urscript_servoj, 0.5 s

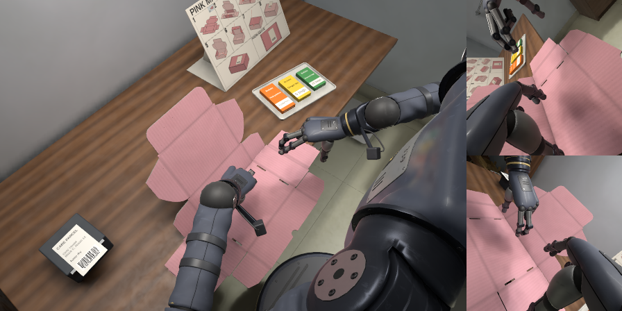R joints -22 56 -30 140 1 -39 36, 318 -149 907, 22 15 -96, 81 53 27, 96, tips 15 -13 123, 23 106 124, 6 106 125, -10 40 66, -22 39 60. L joints 29 38 -64 114 47 -52 -32, 395 39 855, 26 0 -97, -2 100 -1, 88, tips 15 5 125, 24 -97 125, 6 -98 125, -10 -41 66, -21 -39 59. Torso joints 788. Base. Camera 136 355 1648, 36 -43 -83, -78 -63 -2
servoj([-0.3889, 0.9798, -0.5250, 2.4416, 0.0171, -0.6766, 0.6235]) # right
rq_move(0) # right
set_thumb([0.015, -0.013, 0.123]) # right
set_index([0.023, 0.106, 0.124]) # right
set_middle([0.006, 0.106, 0.125]) # right
set_ring([-0.010, 0.040, 0.066]) # right
set_little([-0.022, 0.039, 0.060]) # right
servoj([0.4991, 0.6660, -1.1181, 1.9835, 0.8227, -0.9038, -0.5586]) # left
rq_move(22) # left
set_thumb([0.015, 0.005, 0.125]) # left
set_index([0.024, -0.097, 0.125]) # left
set_middle([0.006, -0.098, 0.125]) # left
set_ring([-0.010, -0.041, 0.066]) # left
set_little([-0.021, -0.039, 0.059]) # left
set_torso([0.788])
set_base([0.000, 0.000, 0.0000])

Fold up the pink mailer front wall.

servoj([-0.9116, 0.5743, -0.3433, 2.1753, -0.5600, 0.0040, 0.6152]) # right
rq_move(1) # right
set_middle([0.006, 0.107, 0.125]) # right
set_ring([-0.010, 0.040, 0.067]) # right
set_little([-0.021, 0.039, 0.060]) # right
servoj([0.4426, 0.6161, -1.1687, 1.7858, 0.8154, -0.7465, -0.6674]) # left
set_little([-0.021, -0.039, 0.058]) # left
set_base([0.000, 0.000, 0.0002])
